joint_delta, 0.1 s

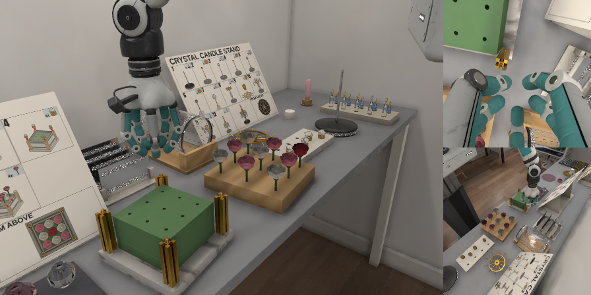R joints -11 53 95 0 32 62, 603 104 152, 0 0 -100, 62 -78 0, 33, tips 0 -25 147, 24 -8 147, 14 19 147, -14 20 146, -23 -8 147. Torso joints 880. Base. Camera 214 624 431, 38 -83 -41, -91 -40 -3

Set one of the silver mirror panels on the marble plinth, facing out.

R526559363498577294499t500500500i500500500m500500500r499500500l500500500 B500500500
